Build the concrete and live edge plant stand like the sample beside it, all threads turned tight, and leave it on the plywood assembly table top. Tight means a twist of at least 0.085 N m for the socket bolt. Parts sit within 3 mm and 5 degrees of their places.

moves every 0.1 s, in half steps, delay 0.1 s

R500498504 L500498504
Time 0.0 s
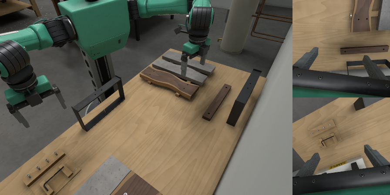C544 R414607348500600500578500562110e331570389 L546613413499600501579500562110e564573503

B504496495
B513487482
B522476468
L494502490 B527471461
B525473465
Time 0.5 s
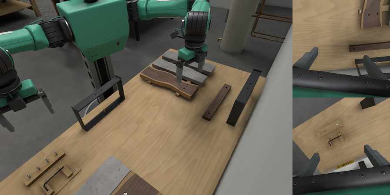C544 R402606341500600500582500557110e324570387 L538613397499600500582501557110e562573490

B515484478
hold
R510482520
hold
hold
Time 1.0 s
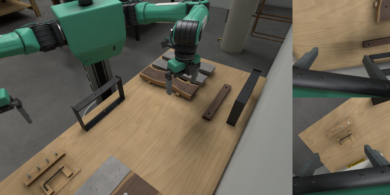C544 R390606334500600500585500553110e313570384 L530613384500600500585500552110e558573471

hold
hold
hold
hold
hold
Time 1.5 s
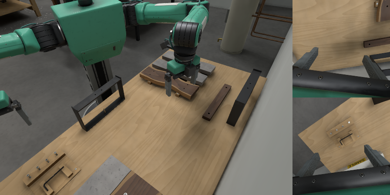C544 R390607333500600500585500552110e313570384 L529613383500600501585500552110e557573470

hold
R510504520500508500500 L512500506500492500500
R523506540500516500493 L528502513500482500496
R537510563500526500500 L544504519500474500500
R544514575500532500493 L552506521498468500497
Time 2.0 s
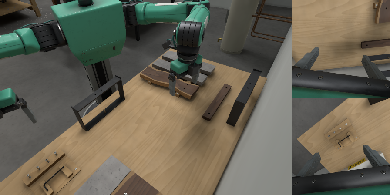C544 R393608338500600500589500546103e313570384 L533614384500600501581500559106e558573472

R546518581500536500500 L558508521498464500500
R548518581500536500495e514490492 L558508521500462500497
R548520583500536500500e518486490 L558508521500462500500
R548518583500536500496e522486488 L558508523500464500497
R548520583500536500500e530486485 L558508523500464500500
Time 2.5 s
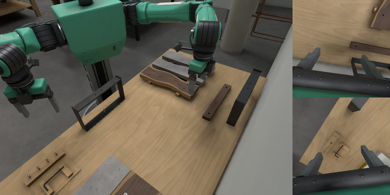C544 R405613359500600500599500515090e315569383 L548616389499600500557500582097e563575479

R548518583500536500495e532484483 L558508523500462500500
R548518583500538498500e538480483 L558506521500462500500
R548518583500538498496 L558508521500462500495
R548518583500536498500 L556508521500464500500
R548518581502536500495 L556508521500464500497
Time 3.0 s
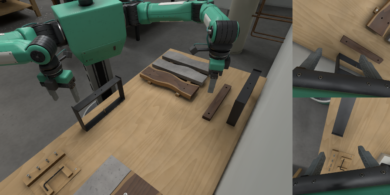C544 R418619381500600499598500481081e323564379 L563619394499600501526500597092e567576486

R548520583502536500500 L556506521500464498500
R548520581500536498496e570472479 L556506521498464498497
R548520583500538498500e576468482 L556506521498462500500
R544520579500536498500e582472486 L556506523500464500497
R537530569500530500500 L556506521500464500500
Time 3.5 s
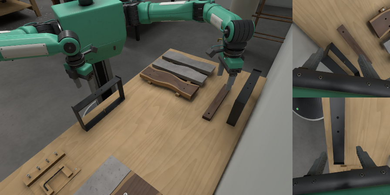C544 R431624402500600500587500450072e341557373 L578621399499600500492500600083e569578491

R529540551500522498500 L556506521500462500500
R515546528502512498500 L556508521500462498500
R504542510502504498497 L554506521500464498495
R498526502500502500500 L552506519500464500500
L554506521500464500497
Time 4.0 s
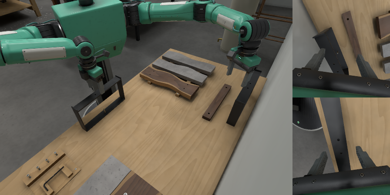C544 R436635411500600500579500439069e355557370 L593623404499600500460500592078e571579494

L556508521500462500500
L556508521500462498497
L554506519500464498500
L552508519500464500500
L546518517500468500500
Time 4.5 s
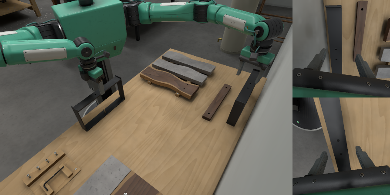C544 R436635411500600500579500439069e356558369 L608626409499600500431499573072e571580495

L536532515500476498500
L520540508500486498500
L506540506500494500497
L500524502500500500497
L498508502
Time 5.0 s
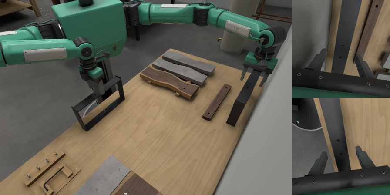C544 R436635411500600500579500439069e355558369 L615635412499600500421499561069e571584494

hold
hold
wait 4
R496498502 L494494502
hold
hold
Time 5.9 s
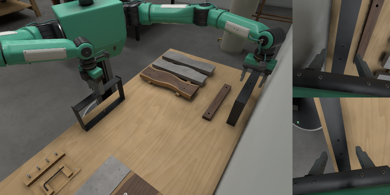C544 R436635411500600500579500439069e355558369 L614635412499600501421499562069e571585494

hold
R496520502
R496540504e506518490
R496548504500498498500e512522492
R498540502
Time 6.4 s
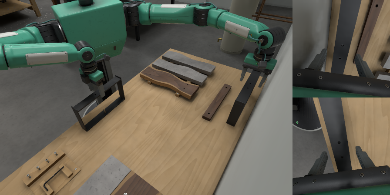C544 R435640411500600500579500439069e356560369 L614635412499600501421499562069e571584494

R498524500
R498508500
hold
R498498502500500500460
R498498502500500500460
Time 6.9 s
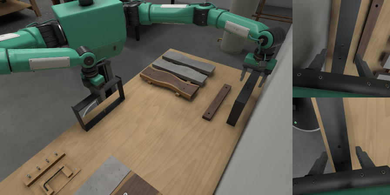C544 R435645412501600500579499439069e357562368 L614635412499600501421499562069e571584494

R498498500500500500460
R498500500500500500460
R498500502500500500490
R498500502500500500490
R498496502500500500490
R498484502
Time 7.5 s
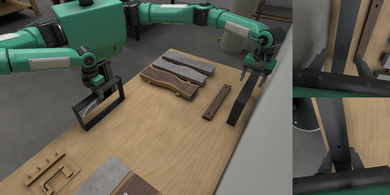C544 R435645412501600500579500439040e357562368 L614635412499600501421499562069e571584494

R498468502
R500456500
R500456502
R500464502
R498478502
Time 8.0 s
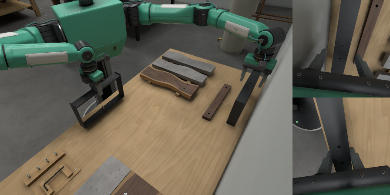C544 R435638412500600500580500439040e356560369 L614635412499600501421499562069e571584495

hold
hold
R506490486500510500500
R517490468500520500500e502500500
R525488449500528498500e502498502
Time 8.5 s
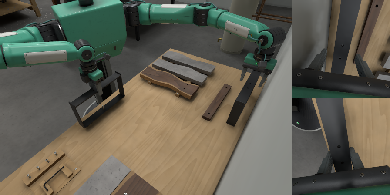C544 R436637409500600500576500435040e355559369 L614635412499600501421499562069e571584494

R531488439500532498500e504500500
R533486431500536498500e510502500
R535488431500538500500e514504496
R535488433500538498500e518500498
R535486433500538498500e524500498
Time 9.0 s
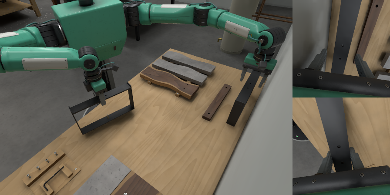C544 R444637394500600500555500417040e357559369 L614635412499600501421499562069e571584495

R535486433500538498500e522504496
R535486431500538500500e528502497
R535488431500536500500e532502497
R535486433500536498500e534502497
R535486433500536498500e534504497
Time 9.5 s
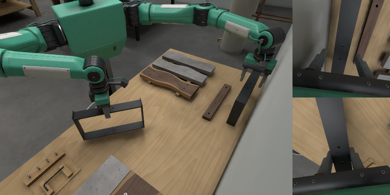C544 R455636373500600501519501402040e363560368 L614635412499600501421499562069e571584495

R533488435500536498500e538506497
R529498439500534500500e540510497
R525510449498528498500e538512497
R517524468498516498500e528518495
R506530490e518520494
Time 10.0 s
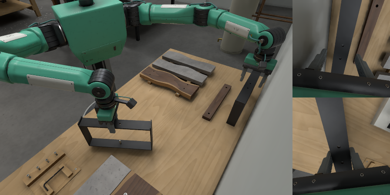C544 R464638357500600501488501401040e372561367 L614636412499600501421499562069e571584495

R498520502500500500500e512516496
Re508508498
hold
hold
hold
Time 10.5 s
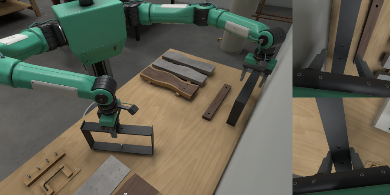C544 R464643357500600501487501401040e374564366 L614635412499600501421499562069e572584495

hold
R498494502
R498496502500502500500
R498498502
R498496502498500500500
R498496502
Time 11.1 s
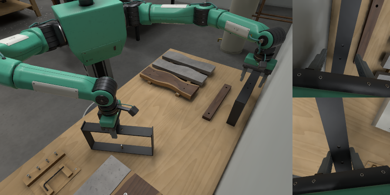C544 R464644357500600501487501401040e374565366 L614636412499600501421499562069e571584495

R498494502
hold
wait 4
R498488504
hold
hold
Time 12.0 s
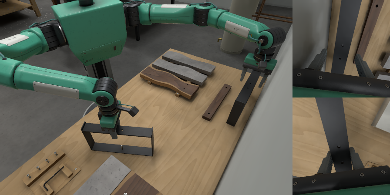C544 R464645357500600500487500401040e374565366 L614636412499600501421499562069e571584495

hold
R498498500500500500526 L498516504498498498500
L498536504
L498546504
L498540502
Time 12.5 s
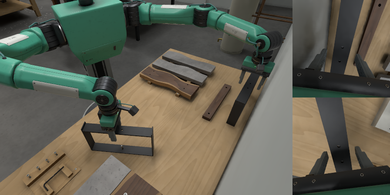C544 R464644357500600500487500401066e374565366 L614641412500600500421500561069e572586496

L498524502
hold
hold
L496496500500500500460
R498498502 L498496500500500500460
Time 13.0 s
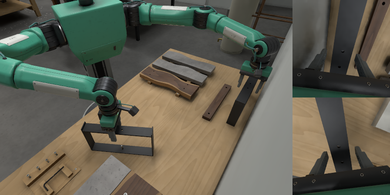C544 R464645357500600500487500401066e374565366 L614645412500600500421500561069e572589496

L498498500500500500460
L498496502500500500460
R498494502 L496496502500500500490
R498472502 L498496502500500500490
R494446502500498500497 L496496502500500500490
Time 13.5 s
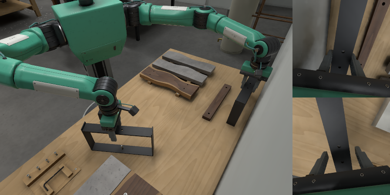C544 R464644357500600500487500401066e374565366 L614645412500600500421500561040e572589496

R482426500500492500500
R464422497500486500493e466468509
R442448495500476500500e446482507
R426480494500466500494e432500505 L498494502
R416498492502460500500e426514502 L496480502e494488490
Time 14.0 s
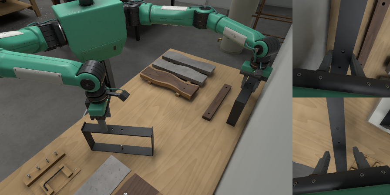C544 R456629356500600500501500400050e366558368 L614645412500600500421500561040e572589496

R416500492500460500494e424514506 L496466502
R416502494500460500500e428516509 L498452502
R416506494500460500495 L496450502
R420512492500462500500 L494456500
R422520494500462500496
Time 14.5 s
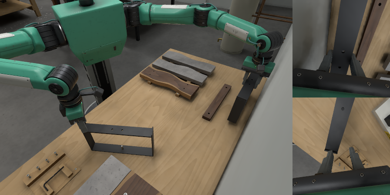C544 R435630354500600500537499407039e345562371 L615639412500600500421500561040e572585496

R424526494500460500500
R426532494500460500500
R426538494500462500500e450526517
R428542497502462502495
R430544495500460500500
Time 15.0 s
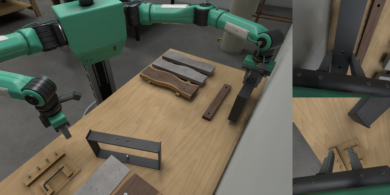C544 R418637352501600500564499424035e327570375 L614638412500600500421500561040e572585496

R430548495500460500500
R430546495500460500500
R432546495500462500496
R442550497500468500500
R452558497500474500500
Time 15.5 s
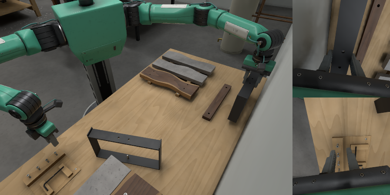C544 R399651350501600500589499454026e313578382 L614638412500600500421500561040e572585496

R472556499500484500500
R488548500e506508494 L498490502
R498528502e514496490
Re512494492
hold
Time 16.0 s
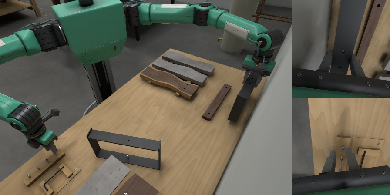C544 R394663350501600500593500463026e310582384 L614638412500600500421500561040e572585496

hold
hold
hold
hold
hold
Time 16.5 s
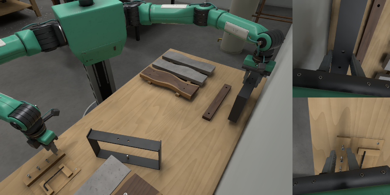C544 R394663350501600500593499462026e310581384 L614638412500600500421500561040e572585496

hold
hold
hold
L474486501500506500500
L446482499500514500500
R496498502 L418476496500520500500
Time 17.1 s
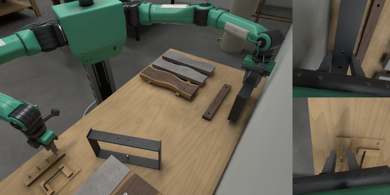C544 R394663350501600500593500462026e310581384 L613638412500600500422500562040e572585496

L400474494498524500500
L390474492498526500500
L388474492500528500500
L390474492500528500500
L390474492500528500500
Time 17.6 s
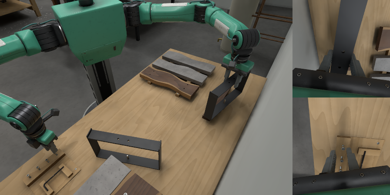C544 R394663350501600500593499462026e310581384 L588634410500600500437500578040e574584502

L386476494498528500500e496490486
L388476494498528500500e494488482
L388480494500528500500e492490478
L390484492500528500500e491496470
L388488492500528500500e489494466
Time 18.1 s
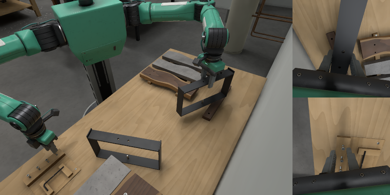C544 R394663350501600500593499462026e310581384 L560631408501600500458501591040e573581500

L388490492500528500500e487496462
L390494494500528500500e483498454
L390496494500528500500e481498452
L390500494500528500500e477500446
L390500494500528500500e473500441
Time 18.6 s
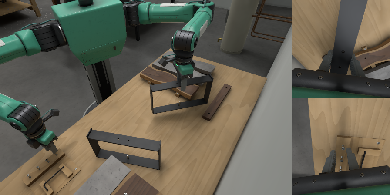C544 R394663350501600500593499462026e310581384 L531631406501600499483501599040e569581490

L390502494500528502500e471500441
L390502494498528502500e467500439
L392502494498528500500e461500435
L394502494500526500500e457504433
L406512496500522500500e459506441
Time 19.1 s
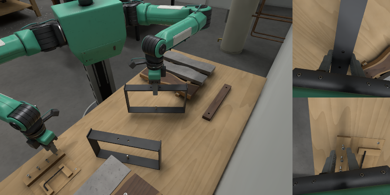C544 R394663350501600500593499462026e310581384 L502634403500600499509501600040e562581475

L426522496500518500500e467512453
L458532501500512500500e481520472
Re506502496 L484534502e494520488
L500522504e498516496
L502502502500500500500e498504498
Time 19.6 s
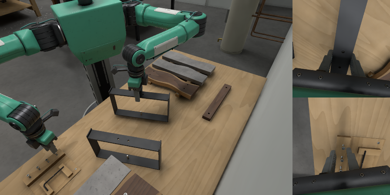C544 R394663350501600500593499462026e310581384 L486642402500600499523501597040e555585465

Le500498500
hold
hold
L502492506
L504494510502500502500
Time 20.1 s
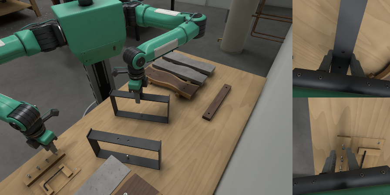C544 R394663350501600500593499462026e310582384 L486644402500600499523501597040e555586465

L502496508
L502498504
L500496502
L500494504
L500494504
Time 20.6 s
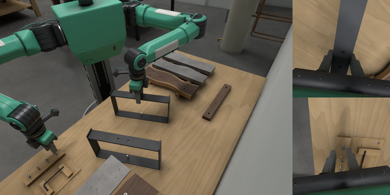C544 R394663350501600500593499462026e310582384 L486645403499600500523500597040e555587465

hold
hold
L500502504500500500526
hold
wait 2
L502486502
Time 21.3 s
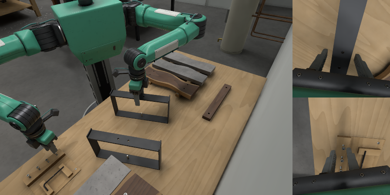C544 R394663350501600500593499462026e310582384 L486645403499600500523500597066e555587465

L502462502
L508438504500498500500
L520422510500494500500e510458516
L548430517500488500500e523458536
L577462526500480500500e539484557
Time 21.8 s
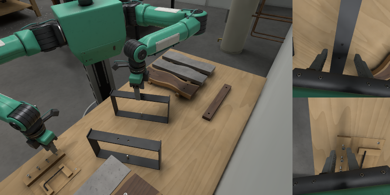C544 R394663350501600500593499462026e310581384 L488634403499600500521500598066e556581467

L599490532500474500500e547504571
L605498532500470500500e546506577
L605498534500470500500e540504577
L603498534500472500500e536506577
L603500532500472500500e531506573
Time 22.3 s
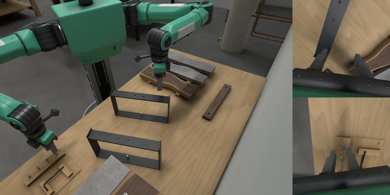C544 R394663350501600500593499462026e310582384 L512629410499600500498500600066e567579486

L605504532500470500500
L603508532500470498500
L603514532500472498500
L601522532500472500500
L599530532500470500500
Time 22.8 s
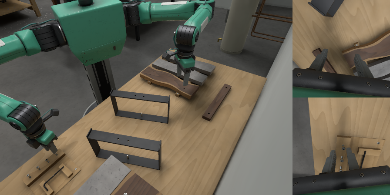C544 R394663350501600500593499462026e310582384 L539631418499600500472500596066e574582505

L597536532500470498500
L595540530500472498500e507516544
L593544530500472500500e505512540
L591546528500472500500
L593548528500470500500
